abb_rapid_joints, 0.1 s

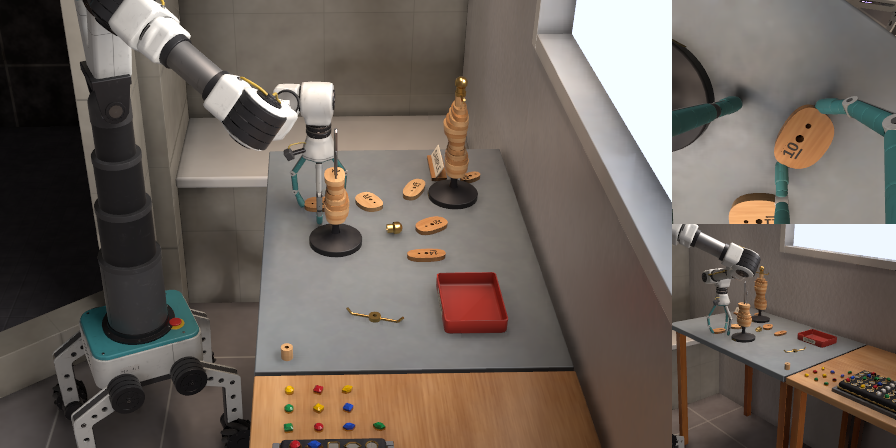R joints 47 60 -83 118 56 -74 -5, 428 -271 13, 0 0 -100, 39 92 0, 85, tips 0 -56 200, 41 21 200, -40 20 200. Torso joints 481. Base. Camera -366 -2156 1285, 34 77 -54, 91 -41 0
MoveAbsJ [47.0,59.8,-83.0,118.0,55.8,-74.2,-5.3], vmax, fine, tool0;
g_MoveTo 85.0;
Set_thumb [0.0,-55.9,199.5];
Set_index [40.6,20.5,200.0];
Set_middle [-40.4,20.2,200.1];
Set_torso [480.6];
Set_base [0.0,0.0,0.0];

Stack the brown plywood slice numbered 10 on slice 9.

g_MoveTo 70.6;
Set_thumb [0.0,-56.2,199.5];
Set_index [15.8,18.9,197.0];
Set_middle [-15.7,18.9,197.1];
